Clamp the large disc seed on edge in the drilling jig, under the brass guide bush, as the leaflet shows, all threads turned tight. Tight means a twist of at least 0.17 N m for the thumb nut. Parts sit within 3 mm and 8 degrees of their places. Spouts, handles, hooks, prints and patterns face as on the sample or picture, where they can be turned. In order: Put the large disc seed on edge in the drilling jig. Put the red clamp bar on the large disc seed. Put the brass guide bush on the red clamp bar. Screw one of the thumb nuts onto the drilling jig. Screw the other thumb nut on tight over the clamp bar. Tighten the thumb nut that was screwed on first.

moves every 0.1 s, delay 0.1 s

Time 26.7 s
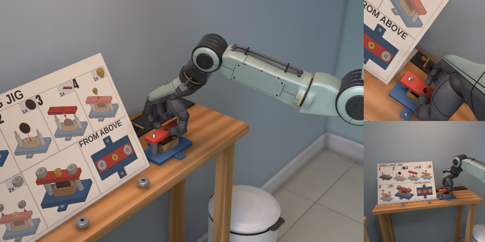C531 R489687547504600493420508559013t523536628i523582630m508554575r487552567e594641509

Rt500485519i497523520m500499506r500498504
Rt497461520i496536517m500501509r500497507
Rt496458511i499533506m500499511r500498509
R500500500t498470500m500499508r500498508
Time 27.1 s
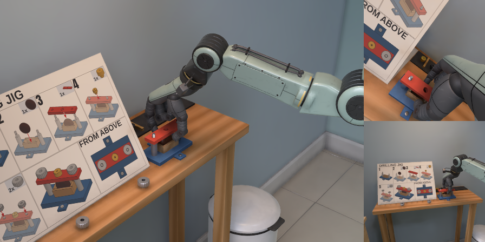C531 R489688547504600493420508559041t523520648i519605650m508553581r487550571e594641509

Rt499485497i501509498m500499505r500499505
Ri500505499
hold
hold
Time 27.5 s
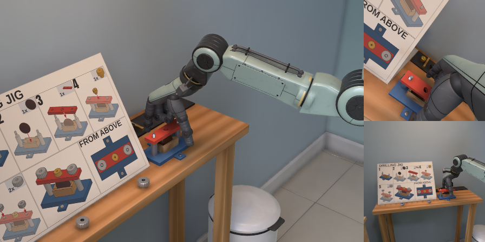C531 R489688547504600493420508559081t520488648i520625648m508553590r487548579e594641509

R500489500t500508501i500497501
R500478500499500500500t500511501i500494501
R500472500498500502500t500513500i500491501
R501470500497501503500t500511500i500490500
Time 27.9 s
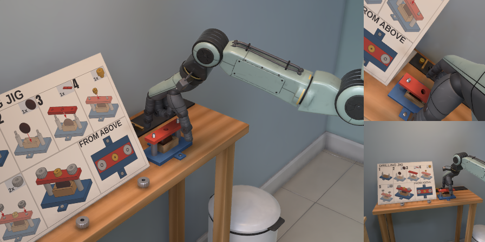C531 R489683547504600492420508559073t520495649i520622649m508553590r487548579e594641509

R501469500496501504500t500511500i500490500
R499470502495501505500t500511500i500490500
R494475507492502507500t500511500i500490500
R488481512490503510500t500511500i500490500
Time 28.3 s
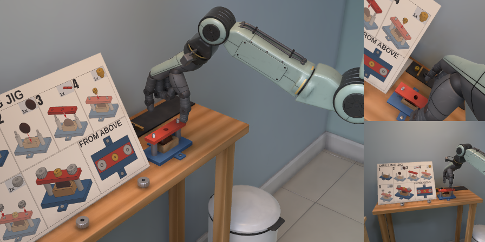C531 R489670547498599487420506560052t520509649i520608650m508553590r487548579e593641511

R484490516489504512500t500510500i500489500
R481500518489504512500t500509500i500489500
R480508519490503511500t500509500i500489500
R480513518491503510500t500497500i500498500
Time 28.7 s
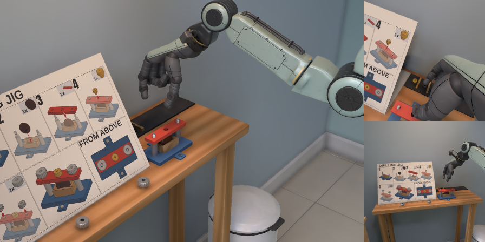C531 R482665552481594471423503563033t520522649i520594650m508553590r487548579e591639516

R481518517492503509500t500504499i500494499m500500499r500501499
R482521516494502508500t500499500i500499500m500499500r500500501
R484523514495502507500t500503500i500496500m500499500r500500501
R485525513496502506500t500499500i500500501m500500501
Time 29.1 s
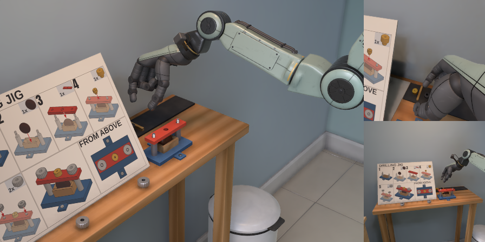C531 R473671560468586461424501565026t520525648i520588649m508552589r487548579e589638521

R486526512497502505500t501510499i501490499m500501498r500501498
R487526511497502504500t499500500i499500500m500501500r500501500
R489523510498501503500t500501500i500498500
R492518507499501502500t499498501i499502501r500499501
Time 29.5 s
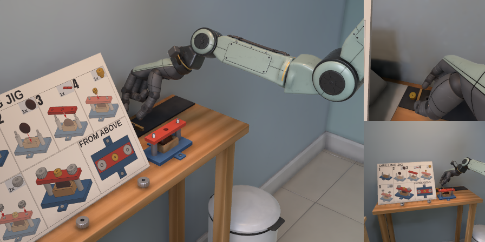C531 R465683565460580456426500567021t520529648i520584650m508553589r487549579e584634526

R496510503
hold
R500500500
hold
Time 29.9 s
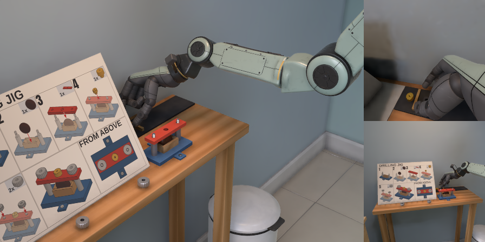C531 R464687567459580455426500567022t519528649i520585650m508553589r487548580e583633527

R499501499t500503500i500497500
R496504495t501505499i501494499r500500499
R492507491t500502500i500497500r500501500
R488511487
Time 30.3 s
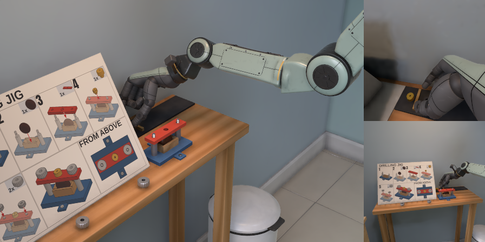C531 R462688566459580456426499567017t520531649i520581650m508553589r487548579e581633526

R487513486r500500501
R490512489
R494509493
R497505496
